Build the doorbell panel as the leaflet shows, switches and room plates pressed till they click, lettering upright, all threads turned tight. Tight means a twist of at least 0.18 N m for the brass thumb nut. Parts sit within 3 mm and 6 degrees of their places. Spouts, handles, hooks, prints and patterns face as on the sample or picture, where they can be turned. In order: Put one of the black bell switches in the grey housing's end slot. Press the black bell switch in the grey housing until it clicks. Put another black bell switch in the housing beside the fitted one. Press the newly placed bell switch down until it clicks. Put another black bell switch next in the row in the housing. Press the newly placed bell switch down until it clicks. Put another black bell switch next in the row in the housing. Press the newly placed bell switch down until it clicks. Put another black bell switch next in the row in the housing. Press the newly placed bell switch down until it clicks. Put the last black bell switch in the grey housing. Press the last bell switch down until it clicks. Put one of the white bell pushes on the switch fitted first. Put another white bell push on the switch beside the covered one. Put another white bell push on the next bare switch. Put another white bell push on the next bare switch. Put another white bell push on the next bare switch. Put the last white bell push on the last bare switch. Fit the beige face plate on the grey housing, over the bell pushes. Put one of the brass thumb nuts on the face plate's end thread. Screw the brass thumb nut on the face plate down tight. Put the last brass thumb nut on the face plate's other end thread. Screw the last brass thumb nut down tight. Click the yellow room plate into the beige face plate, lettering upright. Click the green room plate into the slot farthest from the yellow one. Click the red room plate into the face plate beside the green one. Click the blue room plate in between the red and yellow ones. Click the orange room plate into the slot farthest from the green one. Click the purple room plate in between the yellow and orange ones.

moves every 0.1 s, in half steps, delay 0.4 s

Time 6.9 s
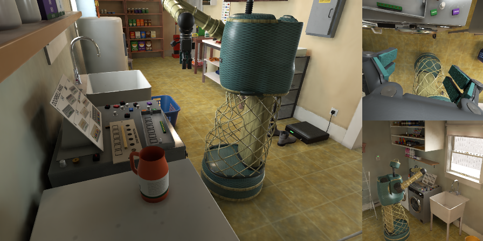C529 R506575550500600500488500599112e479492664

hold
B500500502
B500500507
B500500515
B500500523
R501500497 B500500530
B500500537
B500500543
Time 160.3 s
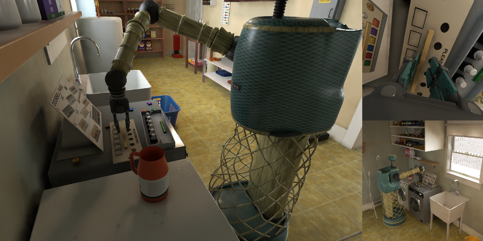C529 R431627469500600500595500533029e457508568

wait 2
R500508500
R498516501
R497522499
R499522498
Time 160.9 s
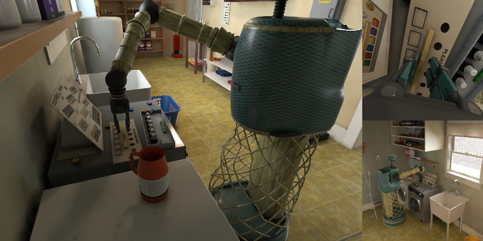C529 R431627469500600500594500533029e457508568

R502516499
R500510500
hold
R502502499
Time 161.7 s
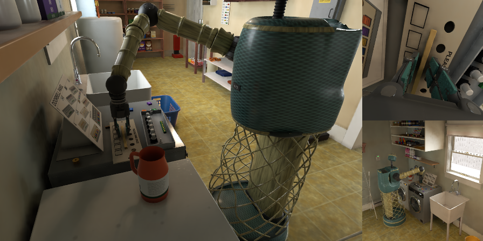C529 R431633469500600500594500533029e456511567

R500500500500500500500
hold
hold
R502498499
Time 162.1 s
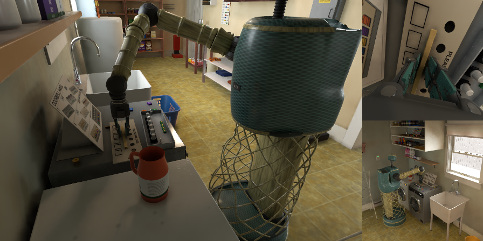C529 R431633469500600499594500533011e456512567

R502496499
R500480500
R502462499
R516442503
R532430506
R551442508
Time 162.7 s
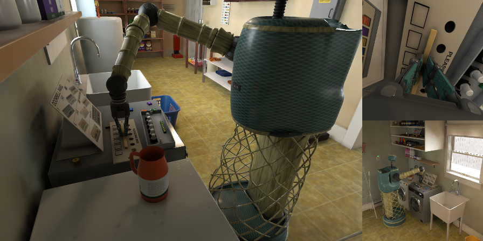C529 R431633469500600500594500533011e456511567

R566464508500502500500
R561482505500510500500
R545492502501522497500
R530498501501534497500
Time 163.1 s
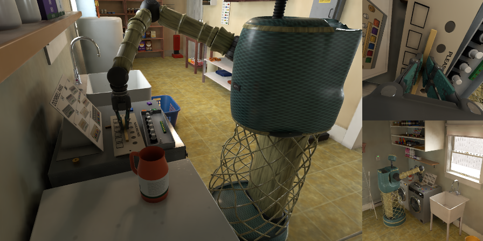C529 R434622470499600500594501533011e459505571

R521500501499544498500
R517498501498548501500
R515496501500548500500
R515498499500548500500
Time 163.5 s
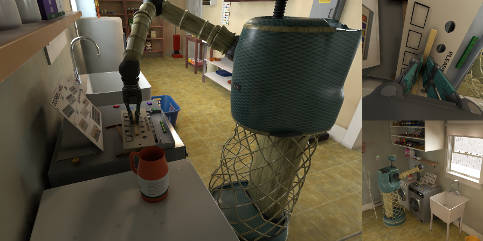C529 R446617472499600500597501525011e463499573

R513500500500548500500
R511498503500548500500
R511498503500548500500
R513498500500548500500
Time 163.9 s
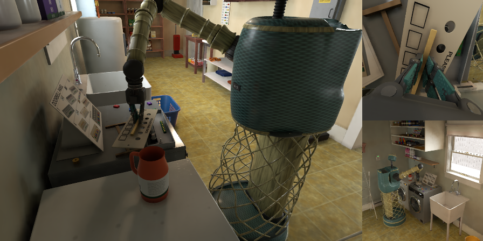C529 R450617472500600500599500490011e464495572

R513498500500548500500
R511498503500548500500
R509498503498548501500
R509498503501548502500
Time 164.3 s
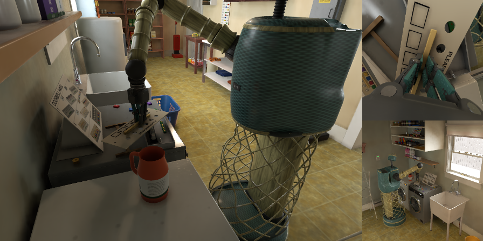C529 R453617473500600500589500454011e466491569

R511498503501548502500
R511498501500548500500
R509498503500548500500
R508498506500548500500
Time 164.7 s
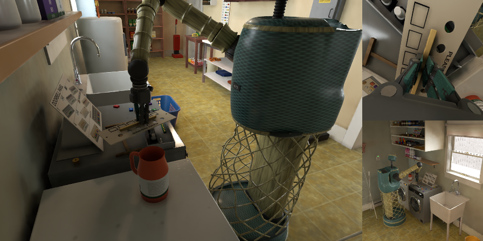C529 R455617473500600500566500425011e468487567

R510496505500548500500
R510498505500548500500
R508498506501548502500
R508498506501548502500
